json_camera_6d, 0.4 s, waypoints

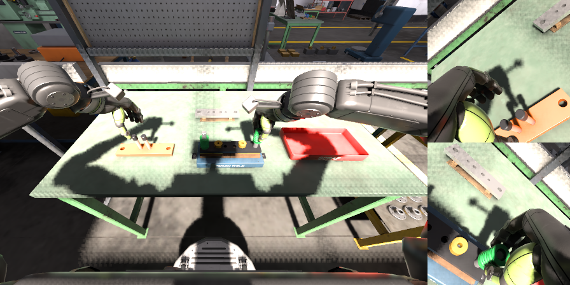R 148 -30 465, 0 67 74, -9 -74 67, 23, tips 16 26 124, 22 64 126, 4 63 125, -12 58 122, -28 61 109. L -267 -52 479, 7 67 74, -5 74 -67, 66, tips 15 -6 124, 21 -87 126, 4 -87 125, -12 -88 122, -28 -89 109. Base. Head 0 48. Camera 449, 0 -67 -74
{"right": {"position": [0.148, -0.030, 0.465], "rotation": [-0.996, 0.063, -0.057, -0.085, -0.740, 0.667], "gripper": 0.023, "thumb": [0.016, 0.026, 0.124], "index": [0.022, 0.064, 0.126], "middle": [0.004, 0.063, 0.125], "ring": [-0.012, 0.058, 0.122], "little": [-0.028, 0.061, 0.109]}, "left": {"position": [-0.267, -0.052, 0.479], "rotation": [0.996, -0.010, -0.091, -0.054, 0.741, -0.669], "gripper": 0.066, "thumb": [0.015, -0.006, 0.124], "index": [0.021, -0.087, 0.126], "middle": [0.004, -0.087, 0.125], "ring": [-0.012, -0.088, 0.122], "little": [-0.028, -0.089, 0.109]}, "base": [0.000, 0.000, 0.000], "head": [0.002, 0.836]}

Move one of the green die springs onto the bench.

{"right": {"position": [0.175, -0.063, 0.412], "rotation": [-0.996, 0.064, -0.057, -0.086, -0.740, 0.668], "gripper": 0.008, "thumb": [0.017, 0.042, 0.120], "index": [0.021, 0.054, 0.123], "middle": [0.005, 0.058, 0.124], "ring": [-0.012, 0.059, 0.122], "little": [-0.027, 0.061, 0.109]}, "left": {"position": [-0.268, -0.052, 0.479], "rotation": [0.996, -0.009, -0.090, -0.054, 0.741, -0.669], "gripper": 0.066, "thumb": [0.015, -0.007, 0.124], "index": [0.021, -0.087, 0.126], "middle": [0.004, -0.088, 0.125], "ring": [-0.012, -0.087, 0.122], "little": [-0.027, -0.089, 0.109]}, "base": [0.000, 0.000, 0.000], "head": [0.001, 0.834]}
